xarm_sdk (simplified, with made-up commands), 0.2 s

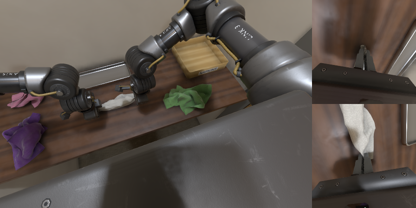R 467 -47 28, 30 14 -94, 95 -1 30, 4. L 468 150 27, 31 -1 -95, 95 -1 31, 5. Base. Camera 110 -21 620, 43 -16 -89, -34 -94 0
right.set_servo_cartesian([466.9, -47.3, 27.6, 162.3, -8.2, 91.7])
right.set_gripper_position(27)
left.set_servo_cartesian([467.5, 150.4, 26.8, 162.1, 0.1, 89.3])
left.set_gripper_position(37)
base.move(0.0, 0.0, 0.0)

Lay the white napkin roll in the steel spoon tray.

right.set_servo_cartesian([465.0, -47.2, 26.4, 162.5, -8.2, 91.7])
right.set_gripper_position(31)
left.set_servo_cartesian([466.5, 149.8, 25.7, 162.6, 0.1, 89.3])
left.set_gripper_position(35)
